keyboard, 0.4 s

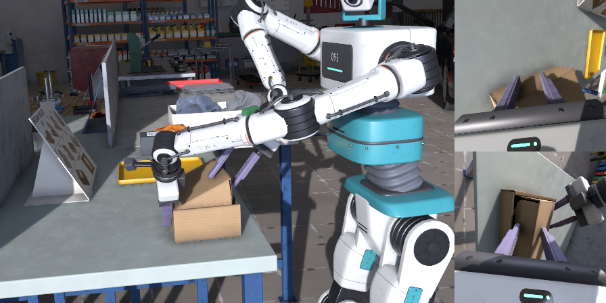R -30 429 1541, -62 78 -13, -76 -63 -15, 53. L -178 501 1514, -12 79 60, -15 -62 77, 50. Base. Camera 1355, -1 22 97, 100 4 0

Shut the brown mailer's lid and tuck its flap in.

R> d13 r3 w3 i5 l25 z21
